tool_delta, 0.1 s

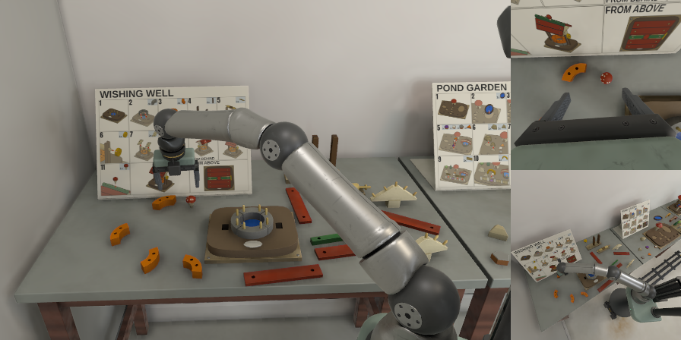R -233 607 1022, -2 97 25, 99 0 11, 98. Camera 1611, 0 48 88, 100 1 0

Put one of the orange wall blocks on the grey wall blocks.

R512484515506504484500
